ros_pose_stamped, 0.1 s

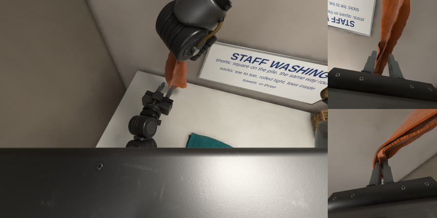R 611 -60 587, 98 10 -15, -17 44 -88, 7. L 441 -14 381, 90 -41 -15, 41 91 0, 30. Base. Head 0 63. Camera 114 0 817, 45 0 -89, 0 -100 0
right_pose: {position: {x: 0.6110, y: -0.0603, z: 0.5865}, orientation: {x: -0.427, y: 0.626, z: -0.313, w: 0.573}}
right_gripper: {position: 0.0068}
left_pose: {position: {x: 0.4414, y: -0.0145, z: 0.3812}, orientation: {x: 0.162, y: 0.741, z: -0.137, w: 0.638}}
left_gripper: {position: 0.0299}
base: {forward: 0.0000, left: 0.0000, turn_left: 0.000}
head: {pan: 0.000, tilt: 1.099}

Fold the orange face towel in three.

right_pose: {position: {x: 0.6110, y: -0.0607, z: 0.5872}, orientation: {x: -0.426, y: 0.625, z: -0.314, w: 0.574}}
right_gripper: {position: 0.0064}
left_pose: {position: {x: 0.4409, y: -0.0151, z: 0.3815}, orientation: {x: 0.161, y: 0.741, z: -0.137, w: 0.637}}
head: {pan: -0.002, tilt: 1.098}
